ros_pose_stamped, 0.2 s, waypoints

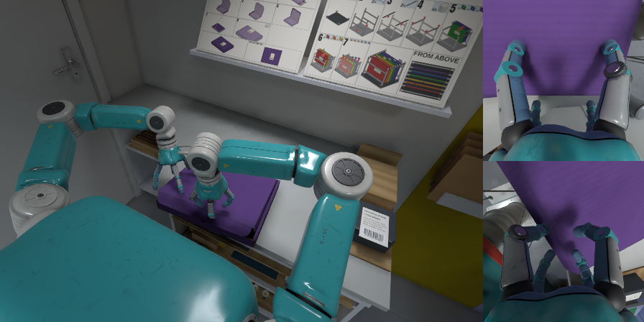R 336 12 117, 12 0 -99, 46 -88 6, 49, tips 0 -34 122, 28 0 122, 0 29 121, -29 0 122. L 389 191 74, -16 -26 -95, -61 -74 30, 126, tips 0 73 123, 73 0 123, 0 -72 124, -73 0 123. Base. Camera -29 -230 678, 68 31 -67, 46 -89 6
right_pose: {position: {x: 0.3356, y: 0.0119, z: 0.1172}, orientation: {x: 0.969, y: 0.239, z: 0.057, w: 0.016}}
right_gripper: {position: 0.0491}
right_thumb: {thumb_x: 0.0000, thumb_y: -0.0339, thumb_z: 0.1222}
right_index: {index_x: 0.0285, index_y: 0.0000, index_z: 0.1217}
right_middle: {middle_x: 0.0000, middle_y: 0.0286, middle_z: 0.1215}
right_ring: {ring_x: -0.0288, ring_y: 0.0000, ring_z: 0.1218}
left_pose: {position: {x: 0.3894, y: 0.1908, z: 0.0737}, orientation: {x: 0.932, y: -0.330, z: -0.031, w: 0.150}}
left_gripper: {position: 0.1261}
left_thumb: {thumb_x: 0.0000, thumb_y: 0.0728, thumb_z: 0.1228}
left_index: {index_x: 0.0726, index_y: 0.0000, index_z: 0.1228}
left_middle: {middle_x: 0.0000, middle_y: -0.0725, middle_z: 0.1235}
left_ring: {ring_x: -0.0728, ring_y: 0.0000, ring_z: 0.1230}
base: {forward: 0.0000, left: 0.0000, turn_left: 0.000}

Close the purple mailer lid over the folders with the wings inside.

right_pose: {position: {x: 0.3223, y: 0.0289, z: 0.1190}, orientation: {x: 0.939, y: 0.331, z: 0.084, w: 0.027}}
right_gripper: {position: 0.0623}
right_thumb: {thumb_x: 0.0000, thumb_y: -0.0384, thumb_z: 0.1235}
right_index: {index_x: 0.0382, index_y: 0.0000, index_z: 0.1233}
right_middle: {middle_x: 0.0000, middle_y: 0.0379, middle_z: 0.1231}
right_ring: {ring_x: -0.0380, ring_y: 0.0000, ring_z: 0.1234}
left_pose: {position: {x: 0.3894, y: 0.1906, z: 0.0736}, orientation: {x: 0.932, y: -0.330, z: -0.031, w: 0.149}}
left_thumb: {thumb_x: 0.0000, thumb_y: 0.0732, thumb_z: 0.1227}
left_index: {index_x: 0.0725, index_y: 0.0000, index_z: 0.1227}
left_middle: {middle_x: 0.0000, middle_y: -0.0715, middle_z: 0.1238}
left_ring: {ring_x: -0.0724, ring_y: 0.0000, ring_z: 0.1234}
base: {forward: 0.0001, left: 0.0000, turn_left: 0.000}
